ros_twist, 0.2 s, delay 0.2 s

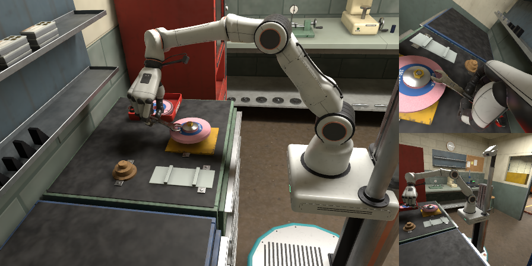R 686 0 66, -1 1 -100, 21 98 1, 2, tips 25 52 153, 25 89 156, 9 61 103, -14 57 91, -30 54 77. Base. Camera 336 896 667, 17 -80 -57, -98 -17 -5

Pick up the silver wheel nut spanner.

twist: {linear: {x: -0.022, y: 0.007, z: -0.016}, angular: {x: 0.13, y: 0.17, z: 0.26}}
gripper: {position: 0.000}
thumb: {thumb_x: 0.000, thumb_y: 0.000, thumb_z: 0.000}
index: {index_x: 0.000, index_y: 0.000, index_z: 0.000}
middle: {middle_x: 0.000, middle_y: 0.000, middle_z: 0.000}
ring: {ring_x: 0.000, ring_y: 0.000, ring_z: 0.000}
little: {little_x: 0.000, little_y: 0.000, little_z: 0.000}
cmd_vel: {linear: {x: 0.000, y: 0.000}, angular: {z: 0.00}}
